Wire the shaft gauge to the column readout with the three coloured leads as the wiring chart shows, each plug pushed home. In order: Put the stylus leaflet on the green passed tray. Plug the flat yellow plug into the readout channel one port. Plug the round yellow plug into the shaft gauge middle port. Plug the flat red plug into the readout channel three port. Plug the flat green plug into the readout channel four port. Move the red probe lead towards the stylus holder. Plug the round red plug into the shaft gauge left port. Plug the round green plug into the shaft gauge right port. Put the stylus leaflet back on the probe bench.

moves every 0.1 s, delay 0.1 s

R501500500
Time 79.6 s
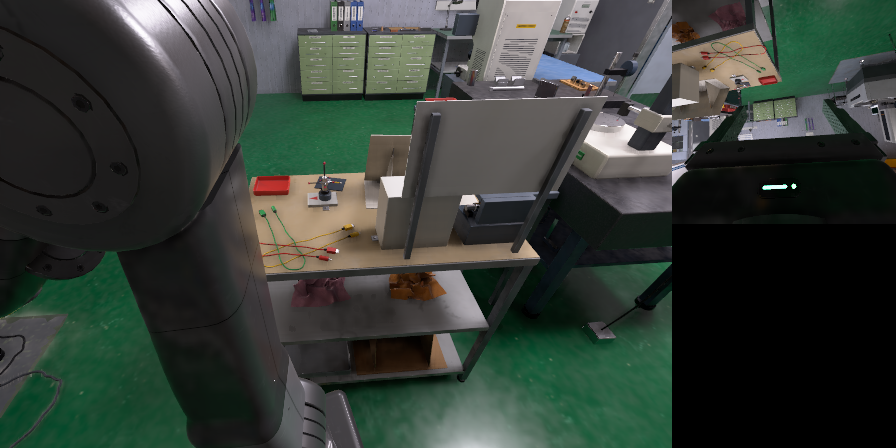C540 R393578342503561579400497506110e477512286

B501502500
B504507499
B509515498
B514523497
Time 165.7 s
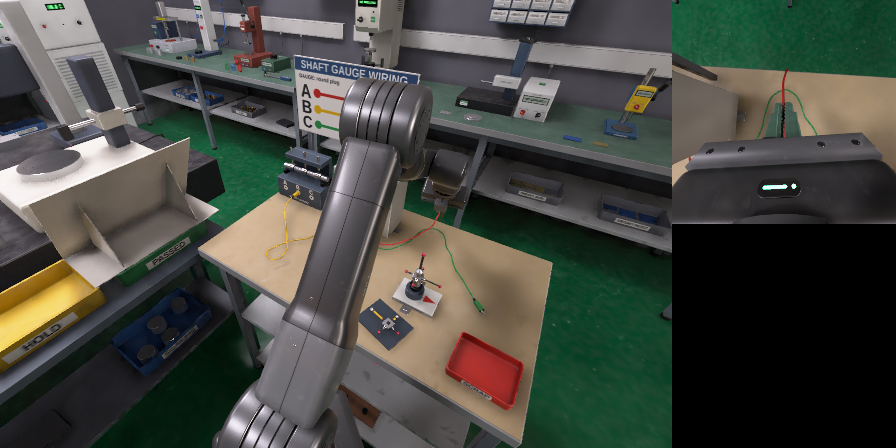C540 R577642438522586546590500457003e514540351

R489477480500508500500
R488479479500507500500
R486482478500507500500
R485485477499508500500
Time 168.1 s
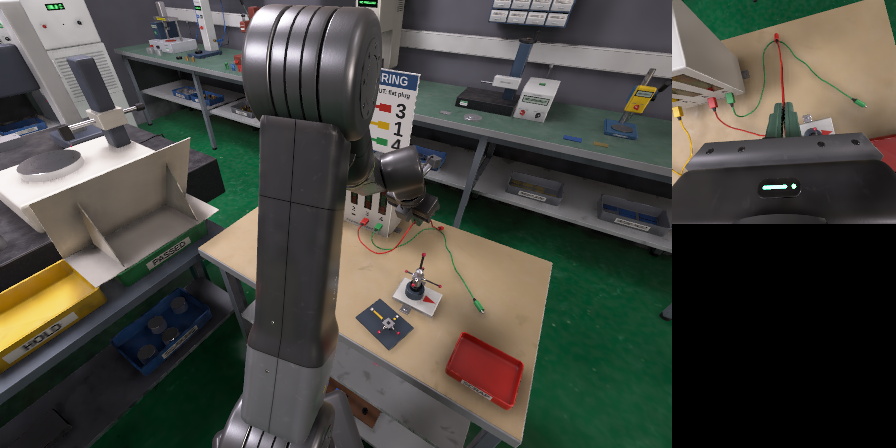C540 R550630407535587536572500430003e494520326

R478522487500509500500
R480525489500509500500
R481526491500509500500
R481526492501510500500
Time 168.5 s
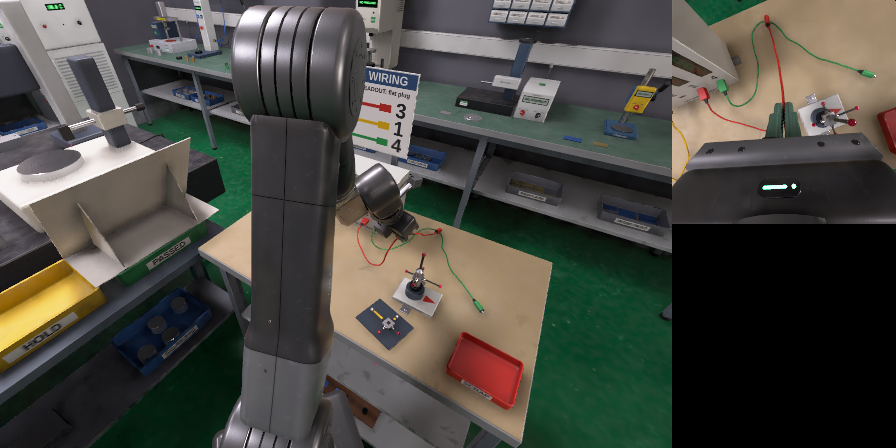C540 R541639402540586531562500421003e492521328

R481527491501510500500
R482527491500509500500
R481527491500508500500
R481526491501506500500
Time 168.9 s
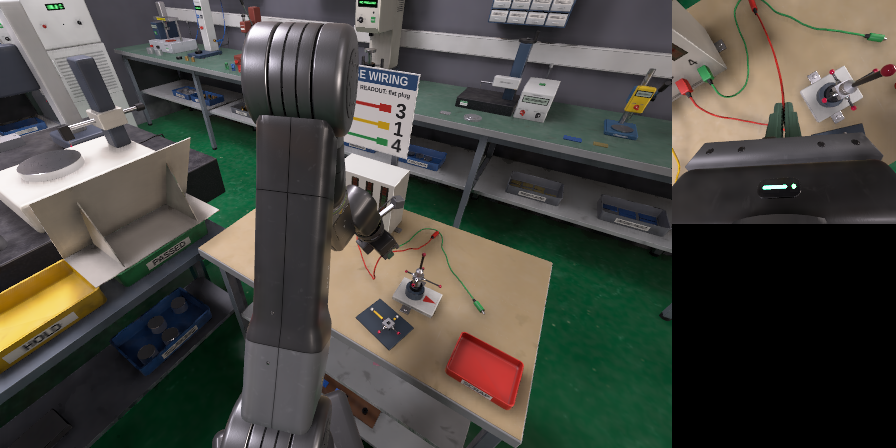C540 R533651398544586525550499413003e491525336

R479524490501503500500
R478522488
R477520487
R478517488500501500500
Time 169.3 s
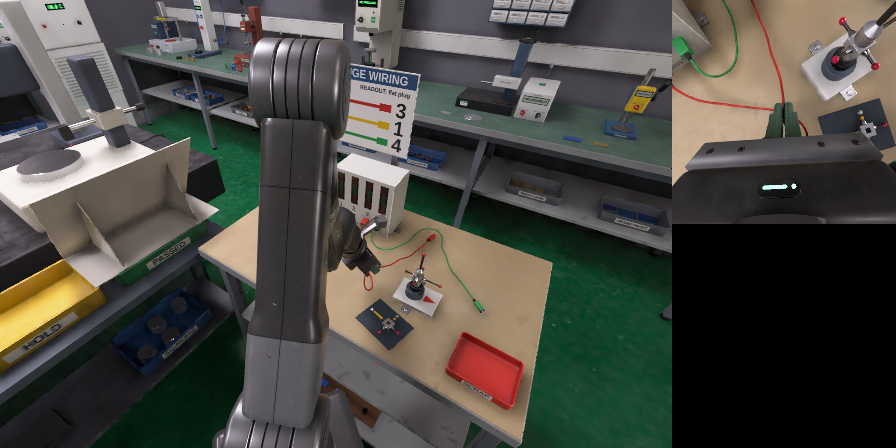C540 R525662394546586523545500411003e490529344

R480514489
R483510490
R486508491
R490506493
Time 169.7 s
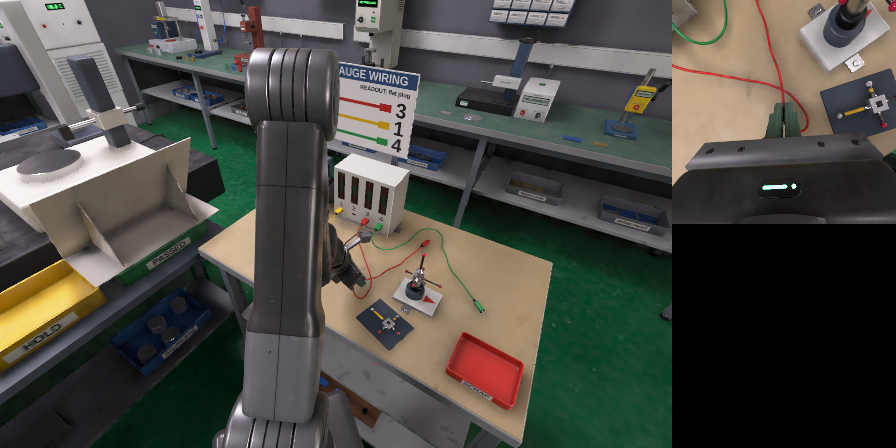C540 R516668390547586523544500410003e487532348

R493504495500500501523
R496501497
R499500499500500500500
hold
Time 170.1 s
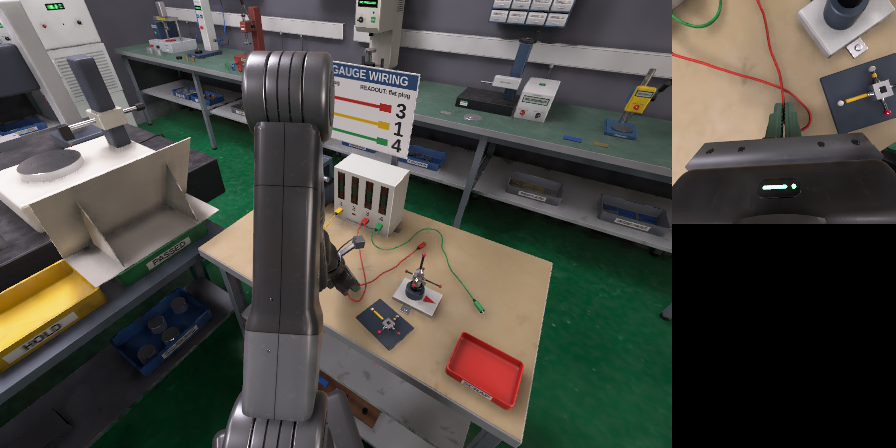C540 R513670388546586523544500410003e486533350

hold
hold
hold
hold
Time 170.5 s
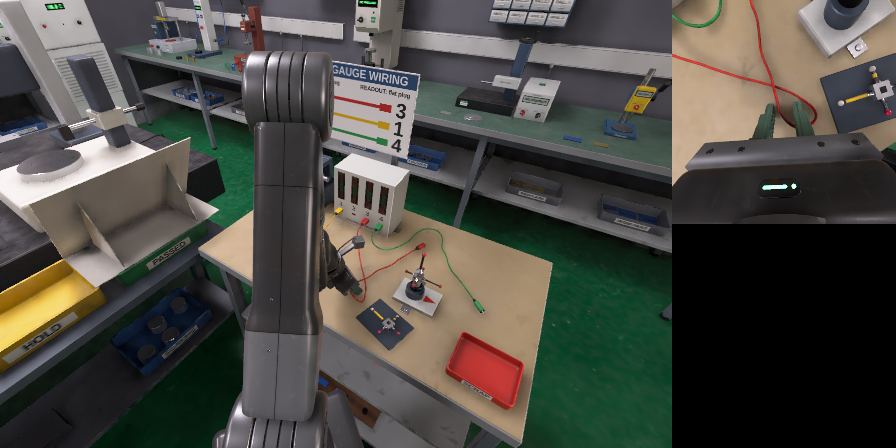C540 R513670388546586522544500410026e486533350

R497494498500500500508
R494487496
R491479495
R491474496
